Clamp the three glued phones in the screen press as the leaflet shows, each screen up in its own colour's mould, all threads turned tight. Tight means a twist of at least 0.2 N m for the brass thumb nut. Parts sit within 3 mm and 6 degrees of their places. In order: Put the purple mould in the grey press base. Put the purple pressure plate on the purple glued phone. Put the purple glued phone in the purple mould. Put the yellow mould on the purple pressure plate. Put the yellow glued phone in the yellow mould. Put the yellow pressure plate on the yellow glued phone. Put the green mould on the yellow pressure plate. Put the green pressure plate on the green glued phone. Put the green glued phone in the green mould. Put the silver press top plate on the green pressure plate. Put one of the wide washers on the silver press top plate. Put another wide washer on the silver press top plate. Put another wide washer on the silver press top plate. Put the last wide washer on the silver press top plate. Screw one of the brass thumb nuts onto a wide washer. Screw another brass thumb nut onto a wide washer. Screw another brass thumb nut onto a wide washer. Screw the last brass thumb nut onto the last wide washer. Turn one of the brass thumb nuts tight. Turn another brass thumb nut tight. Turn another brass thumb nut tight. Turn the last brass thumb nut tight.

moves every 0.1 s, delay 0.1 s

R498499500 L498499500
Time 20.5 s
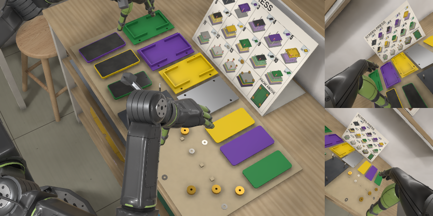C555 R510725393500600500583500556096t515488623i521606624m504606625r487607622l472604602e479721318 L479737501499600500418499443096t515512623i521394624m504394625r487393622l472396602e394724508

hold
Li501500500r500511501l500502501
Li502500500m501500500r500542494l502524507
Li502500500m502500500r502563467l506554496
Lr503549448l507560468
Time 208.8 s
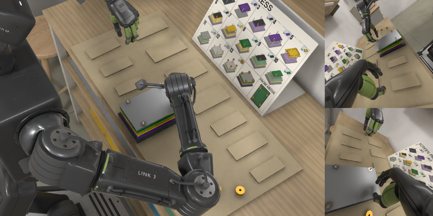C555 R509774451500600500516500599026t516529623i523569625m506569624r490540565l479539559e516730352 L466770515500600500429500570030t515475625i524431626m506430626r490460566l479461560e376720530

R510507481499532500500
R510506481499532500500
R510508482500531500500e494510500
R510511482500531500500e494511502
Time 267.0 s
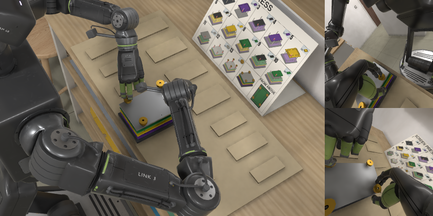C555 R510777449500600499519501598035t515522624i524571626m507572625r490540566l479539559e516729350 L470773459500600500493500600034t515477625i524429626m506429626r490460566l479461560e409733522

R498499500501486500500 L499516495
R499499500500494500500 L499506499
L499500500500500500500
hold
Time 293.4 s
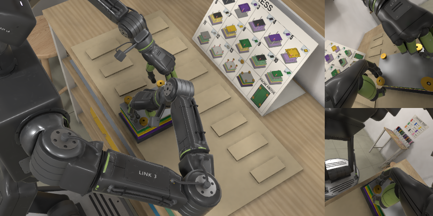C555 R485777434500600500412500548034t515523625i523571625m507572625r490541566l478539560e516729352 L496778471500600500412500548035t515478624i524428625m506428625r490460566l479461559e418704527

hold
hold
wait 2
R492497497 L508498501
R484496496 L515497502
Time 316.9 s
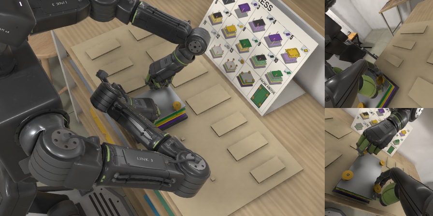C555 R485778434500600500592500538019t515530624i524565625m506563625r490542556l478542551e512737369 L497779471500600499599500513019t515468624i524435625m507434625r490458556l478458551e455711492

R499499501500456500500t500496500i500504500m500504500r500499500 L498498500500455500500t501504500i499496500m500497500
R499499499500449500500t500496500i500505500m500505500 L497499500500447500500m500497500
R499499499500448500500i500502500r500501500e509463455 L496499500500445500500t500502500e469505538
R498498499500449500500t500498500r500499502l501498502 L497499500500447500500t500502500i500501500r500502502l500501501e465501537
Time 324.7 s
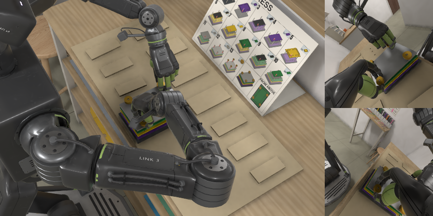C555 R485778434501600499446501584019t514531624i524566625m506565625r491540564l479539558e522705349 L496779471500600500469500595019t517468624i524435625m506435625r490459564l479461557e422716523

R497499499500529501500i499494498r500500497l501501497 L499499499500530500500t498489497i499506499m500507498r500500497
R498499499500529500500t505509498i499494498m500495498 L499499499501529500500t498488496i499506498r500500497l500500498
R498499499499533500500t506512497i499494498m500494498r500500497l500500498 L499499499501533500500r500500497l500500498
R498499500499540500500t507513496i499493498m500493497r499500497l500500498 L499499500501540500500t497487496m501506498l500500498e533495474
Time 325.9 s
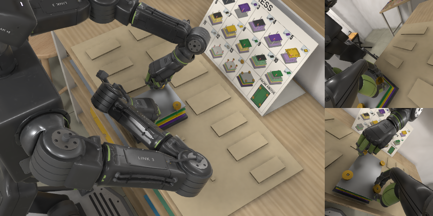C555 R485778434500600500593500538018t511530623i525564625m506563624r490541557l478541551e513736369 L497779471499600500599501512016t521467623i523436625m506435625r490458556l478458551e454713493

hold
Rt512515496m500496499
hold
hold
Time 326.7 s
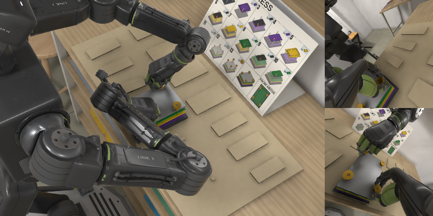C555 R485778434500600500591500540019t517530624i524564625m505564625r490543556l478542551e513736369 L497779471500600500599500515017t522468624i524436625m505435625r490458556l478458551e455713493

R499500500500456500500t500496500i500504500m500504500 L499499498500455499500t499503500i499496500m500496500
R499499499500449500500e514463450 L498499500500446499500e476507532
R499499499501448501500 L498499501500444500500i500499500
R498499499500449501500i500501500r500499502l500499501 L498499501499446500500i500501500e464507536
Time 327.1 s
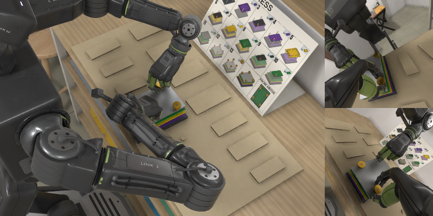C555 R485778435501600499549500587027t517526624i524568625m505568625r490543556l478542551e518724355 L497779471500600501568499574025t521472624i523432625m505431625r490458556l478458551e448716502

R498499499500451501500t499499500m501501500r500498504l500498503 L497499501499449499500
R499498499501458501500i500501500r500499503l501498506e505464492 L497499500499456499500t500499499e464502529
R500498500501467501500t499499500r500499506l500499504e506462505 L498499500499464499500
R501499499501471501500t499499500i499501500l500500502 L499499500500469499500
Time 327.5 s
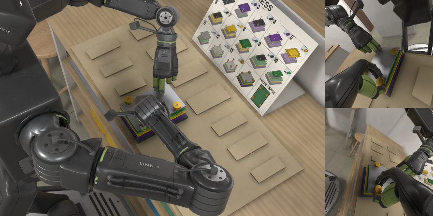C555 R484778434501600499483501599029t516525624i524569625m506569625r490541560l478540555e521709346 L496779471500600500503500600025t521472624i523433625m505431625r490458556l478458551e432718516

R501499499500472501500r500499505l500500502 L499499500500470500500
R501499500500474501500r500500502 L499499500500471500500e481494512
R500499501501474500500r500500502e501507507 L498499499500471499500e482488512
R499499501501473500500l501500501e500526501 L498498499500472499500t498502501i500499500r500502502l500501501
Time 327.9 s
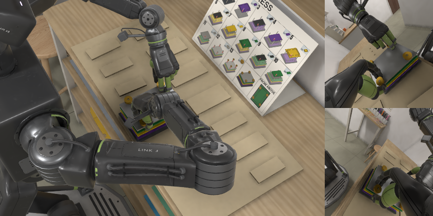C555 R485778435501600500445501583030t515524624i523569625m506569625r490540565l478540558e522696352 L496779471499600501459499591024t521471623i523433625m505431625r490458556l478458551e423716523

R498499499500472500500e499530505 L499499499500471500500t496503501i501498500r500502506l501502505
R499498499500470501500 L499499499500469500500t496503501m501500500l500501504e489498505
R499499500500469501500l500499501 L498499499499468500500t497502500l500501502e486514503
R499499500500467500500 L498500499499466500500t498502500i500499500r500500502l501502503e485530499
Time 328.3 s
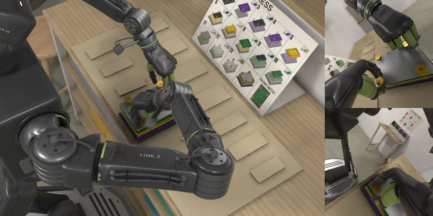C555 R485778434500600500415500552030t515524624i523569625m506569625r490540566l479540559e522707354 L496779470499600500423499564028t517474624i524432625m506431625r490460562l478460555e417712526

R499499500500463499500 L498500499500460499500r500500502e488547490
R499499500501458500500 L499499500501454499500r500500502e494552483
R499500500500468500500 L500499501500464499500r500500502l500500501
R500499500500485500500 L500498500500483500500r500500502
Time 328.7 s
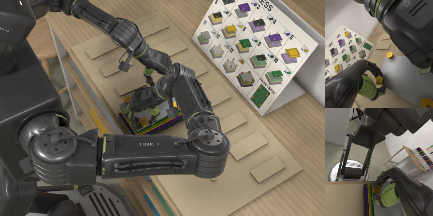C555 R485778435499600500400499498030t515524624i523569625m506569625r490540566l478539559e522709367 L495779470500600499400500509030t516476624i524431625m507430625r490460564l479462558e412729523

Ll500499501
L499499498501500500500
Ll500499501
L499500499
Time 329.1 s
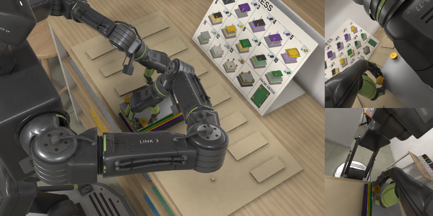C555 R485778435499600500400499490030t515524624i523569625m506569625r490540566l478539559e521710371 L495778470500600500400500501030t516476624i524431625m506431625r490460566l479461559e413732521

hold
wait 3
R500500498500501499500t500504500i500496500m500496500 L500499499500501500500t499496500i500504500m500505500
R500500497500502499500 L501499499500502501500
R500499498500503500500t500504500i500496500 L501499499500504501500t500496500i500504500m500499500
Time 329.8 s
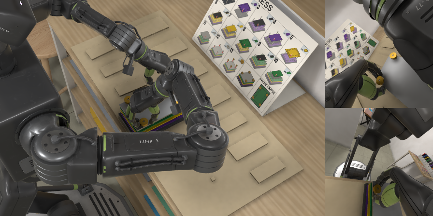C555 R485778435501600500400500492026t515526624i523567625m506567625r490540566l478539559e521710371 L496779470500600500400500502026t515474624i524433625m506432626r490460566l479461559e413732521

R500499499500505500500t499504500i500496500 L499499499500505500500t500496500i500504500
R499499499500507500500i500501500m500501500 L499499500500506499500t500496500i500504500
R499499499500508500500t500505498i500497499m500497499 L499499500500508500500i500499500
R500499499500509500500t503520493i499490497m499490496r500500497l501501498 L500499500500510500500t500496499i499503499m500503499
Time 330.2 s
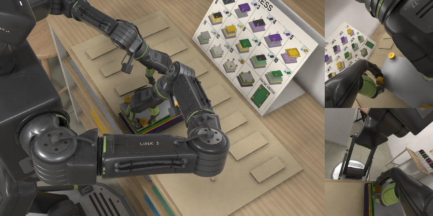C555 R485778434500600500400500500023t514529624i524566625m506566625r490540566l478539559e521710369 L496779470500600500401500511022t515470624i524436626m507431625r490460566l479461559e412732522

R499499499501511500500t505533485i498483494m499483493 L500499500501511500500t501485495i498509497m499509497r500500498l500500498
R499499499501511500500t506536483i497481493m499481492r500500497l501501497 L500499500501511500500t502475490i498514496m499513495r500500497
R499498500500511500500t504529488i497486495m500485494r500500497 L500499500500510500500t503468485i498517494m499514494l501500497
R499498500500511500500t502524491i498489496m500487495r500500497l500500498e501495492 L500498500499510500500t503465483i498518493m500515494r500500497
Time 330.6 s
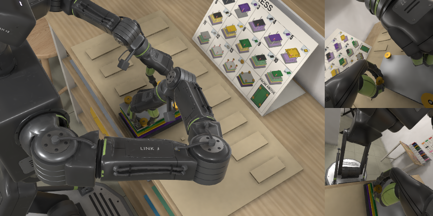C555 R485778434500600500401500516016t516532623i524562624m506565625r490540563l479540556e522710364 L496779470499600501404499527017t517468624i523437625m506435624r490460563l479461557e412729523

R499499501500511500500t502528489i498487496m500485494r500500497l500500498 L500498500500511499500t502465483i497519493m500515494r500500497l501499498
R500499501500511500500t504532486i498485495m499482492r500500497l500500498 L500498500500512499500t501465483l500500498
R500498501500511500500t505535483i498484494m499481491l500501498 L500498500500511500500t499465483r500500497l500500498
R500499501501511500500r500501497l500501498 L500498500500511500500t498465482l500500498
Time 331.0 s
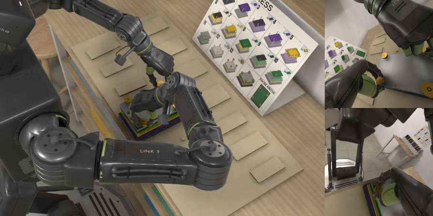C555 R485778434500600500405500532016t514532623i524561625m507565625r490540559l478540554e522709360 L496779470500600500409500542016t520467624i523437625m506436624r491460560l479460555e412727524

R500499501501511499500t507535483m498480490l500501498 L500498499500511500500i498520492m500513494r500499497l500499498
R500499501500511499500i496486494l500501498 L500498499500511500500
R500499501500512500500m497479490r500501499 L500498499500512500500t495466483r499499498l500499498
R500498502501512500500 L500498500500512500500
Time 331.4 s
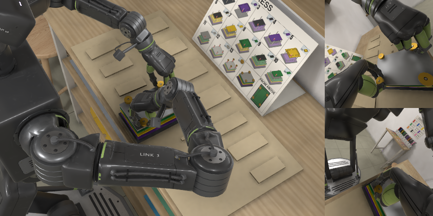C555 R485778434500600499412500547016t512532623i524560624m507566625r490541557l478542551e522708356 L496779470500600500417499556013t521466623i525439625m505436624r491459557l479459552e412726524

R501499502501512500500t511535483r500502499 L501498500500511500500t494467483i496515494m500514494r499499499l500499499
R501499502500512499500 L501498500500511500500
R501498502500511499500e500494497 L501498501499511499500
R501498502501507500500 L501498501499507499500t492467483i497515494m501514493r500498499
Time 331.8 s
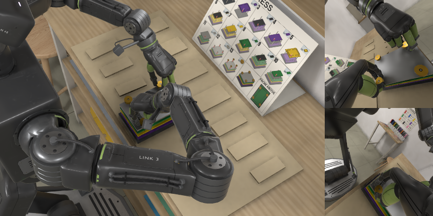C555 R484778433500600499421501561016t512532623i523560624m504566625r490543556l478542551e522707353 L496779470499600500428499569013t521466623i524439624m504436624r490458556l478458551e414725524

L501498500500503500500
hold
Rt511535483 Lt490467483
Rt509527489i498490497m501484493 Lt496475489i498512495m501511495
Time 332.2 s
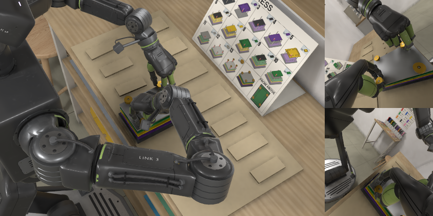C555 R485778434500600500423500564016t512532623i524560624m504566625r490543556l478542551e522707352 L496779470499600500431500572013t521466623i524439624m504436624r490457555l478458551e414725524

R501499502500498499500t503510497i499497499m501494498 L501498501501497500500t496491497i499504499m501504499
R501499502500493499500t499499500i500501500m500501500 L500498500501492500500t500501500i500499500m500499500
R501499502500478500500t499497500i500503500m499503500 L499499500500478500500t499503500i500497500m500497500e490517497
R501499501500464500500t499496500i500504500m499505500 L499500500500464500500t499504500i500495500m499495500e486537489
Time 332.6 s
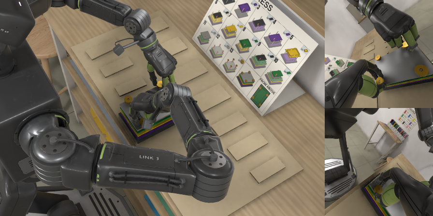C555 R485778434500600500417500556020t513530624i524562625m504567625r490543556l478542551e522707353 L496779470499600500424499565017t522468624i525438625m504435624r490457555l478458551e414725524

R500499501500456500500t501493500i499506500m501505500r500498504l500498504 L499500501500456500500t496507500i499494500m501493500r500502504l500502504e491537485
R500499501500454500500i499506500m502501500r500499504l500499503 L498499500501454499500t495506501i499495501m501496501l500501503
R499499500500467500500t502497500m502498500r500498507l501498505e497501532 L498498498501467499500m502500501r500502507l501502506
R499499499500487500500t502500501i500500501l501500503 L499498498500487499500t497501500i500499500r500500504l501501504
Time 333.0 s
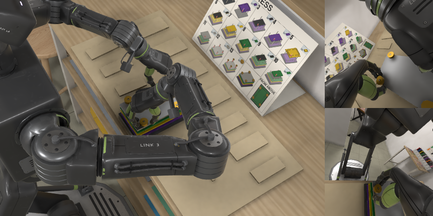C555 R485778435500600500400500497032t513524624i523570625m505571625r490541560l478540554e522710367 L496779470500600500400500507030t518475624i524431625m505429625r490459559l478460554e410739519

Rr500499505l500500503 Lt498500500r500500504l500500503
Rr500500502l500500502 Ll500500502
Rr500500502 Lr500500502
Rl500500501
Rl500500501 Lr500501501l501500501
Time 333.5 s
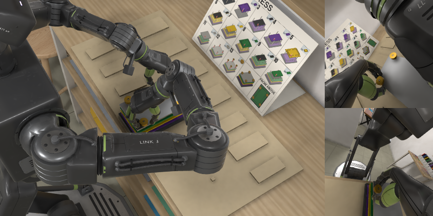C555 R485778434500600500400500491030t515524625i523569626m506569625r490540566l478540558e521710370 L496779470500600500400500502030t515476624i524431625m506431625r490459565l478461559e411740517

Lr500501501
Rl501499501
hold
Rt500504500i500495500m500497500 Lt500497500i500503500m500503500
R499498499t500506500i500494500m500495500 Lt500495500i500504500m500504500
R499498499500502500500t500506500i500493500m500495500 L500498499501502500500i500504500m500505500
R499498499500503500500t500505500i500499500m501500500 L500498499501503500500t500496500i500499500m500499500
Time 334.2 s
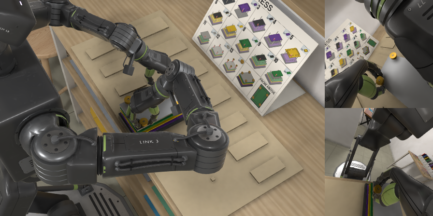C555 R485778434500600500400500492023t515528625i524565626m506567626r490540566l479539559e521710370 L496779470500600500400500502024t515472624i524433625m506433625r490460566l479461560e411740517

R499498499500504500500t500504499i500496499m500497499 L500499499500504500500t500496500
R500498500500506500500t502519493i499488496m499490496r500500498l500500498 L499499500500506500500t500499500
R499499500500508500500t504533485i497481493m499482492r500500497 L499499500500508500500t501489497i499507499m500508498r500500499l500500499
R499499499500510500500t505538481i496479491m499481491l501500497 L500499500500509500500t502475490i498514496m500515495r500500497l500500497
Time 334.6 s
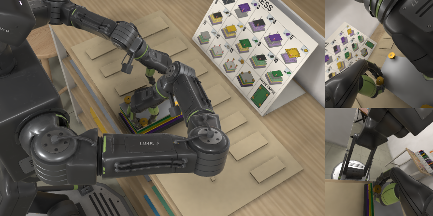C555 R485778434500600500400500499018t515531624i525563626m506565625r490540565l479539558e522710369 L496778470500600501401500510023t515470625i524432625m506432625r490460566l479461560e411739518

R499498499500511500500t506537482r500500497 L500499500500511500500t504463481i497520493m499520491
R499498500501511500500t508537482i496479492m499481491r500500497l501501497 L500498500500511500500i498517494r500500497l501500497
R499498501501511500500r500500497 L500498500500511500500t503464482i498517494m499519492r500500497
R499498501500511500500r500500497l500500498e501496493 L500498500500511500500l501499498
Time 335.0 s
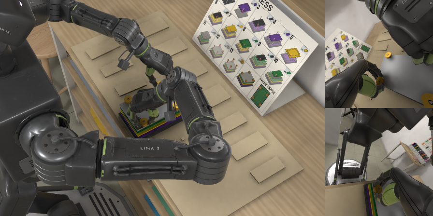C555 R485778434500600500401500515016t511532624i524561625m504564625r491540561l480540555e522710364 L496779470499600501403499526016t518467624i523437624m505435624r490460562l479461556e410737519

R499498501500511500500t512537481r499500497l500500498 L500498500500511500500r500500497l500500498
R499498502501512499500 L500498500499511500500
R499498502501512499500 L500498499499511500500t499465482m501517492r500499497l500500498
R499498502500512500500t514537481r500501498l500501499 L500498499500511499500
